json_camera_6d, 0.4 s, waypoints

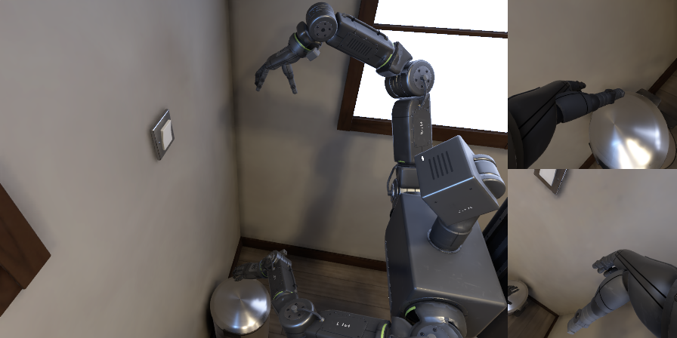R 61 -217 916, 1 75 67, -98 -14 16, 81, tips 13 -10 103, 18 89 104, 3 90 105, -11 90 102, -24 88 86. L -3 411 1272, 1 74 67, 92 26 -30, 59, tips 66 -41 89, 21 -112 91, 3 -114 97, -12 -105 95, -26 -92 83. Camera 1699, -1 -74 -67
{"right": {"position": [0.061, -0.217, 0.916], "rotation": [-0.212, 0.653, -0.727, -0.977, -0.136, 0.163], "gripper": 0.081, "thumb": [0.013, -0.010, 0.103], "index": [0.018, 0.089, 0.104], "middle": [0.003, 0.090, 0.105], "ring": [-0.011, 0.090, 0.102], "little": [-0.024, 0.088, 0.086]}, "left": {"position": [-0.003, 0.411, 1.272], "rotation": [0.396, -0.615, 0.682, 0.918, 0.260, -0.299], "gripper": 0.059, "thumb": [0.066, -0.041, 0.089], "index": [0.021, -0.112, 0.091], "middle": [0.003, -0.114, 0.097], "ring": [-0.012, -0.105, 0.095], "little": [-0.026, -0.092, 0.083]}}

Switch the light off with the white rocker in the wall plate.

{"right": {"position": [0.061, -0.217, 0.916], "rotation": [-0.212, 0.654, -0.726, -0.977, -0.137, 0.162], "gripper": 0.081, "thumb": [0.013, -0.010, 0.103], "index": [0.018, 0.089, 0.104], "middle": [0.003, 0.090, 0.105], "ring": [-0.011, 0.090, 0.102], "little": [-0.024, 0.088, 0.086]}, "left": {"position": [-0.003, 0.411, 1.272], "rotation": [0.396, -0.615, 0.682, 0.918, 0.260, -0.299], "gripper": 0.023, "thumb": [0.052, -0.082, 0.066], "index": [0.020, -0.112, 0.089], "middle": [0.003, -0.119, 0.094], "ring": [-0.014, -0.120, 0.084], "little": [-0.033, -0.100, 0.075]}}
